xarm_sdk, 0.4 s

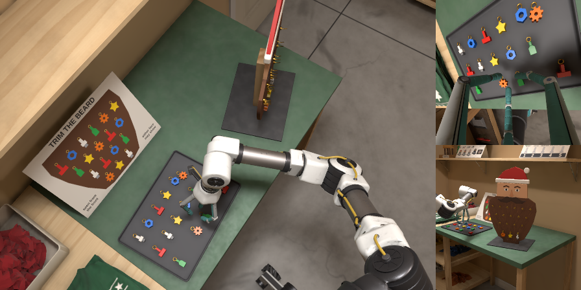R 502 -33 73, 3 30 -95, -51 -82 -27, 34, tips 0 -23 200, 20 12 200, -20 12 200. Base. Camera 195 87 1415, 31 -23 -93, -66 -75 -3
arm.set_servo_cartesian([501.9, -33.4, 73.2, -163.9, 7.3, -29.9])
arm.set_gripper_position(165)
arm.move_thumb(0.0, -23.4, 199.6)
arm.move_index(20.3, 11.8, 199.6)
arm.move_middle(-20.1, 11.9, 199.7)
base.move(0.0, 0.0, 0.0)

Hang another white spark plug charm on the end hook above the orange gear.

arm.set_servo_cartesian([513.4, 66.4, 54.3, -177.4, 2.3, -40.3])
arm.set_gripper_position(164)
arm.move_thumb(0.0, -22.9, 199.8)
arm.move_index(20.1, 11.6, 199.6)
arm.move_middle(-19.6, 11.3, 199.6)
base.move(0.0, -0.1, 0.0)
